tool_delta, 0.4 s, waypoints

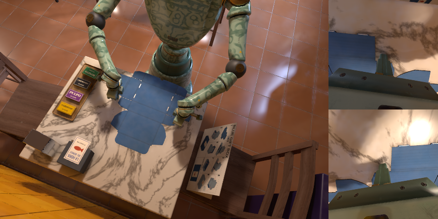R -175 1095 539, 0 100 -1, 21 1 98, 0. L 173 1095 402, -1 100 1, -48 0 -88, 0. Base. Camera 1857, 8 92 39, 100 -8 0

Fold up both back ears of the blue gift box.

R488494502500500487500 L488507501500500513501 B500500500
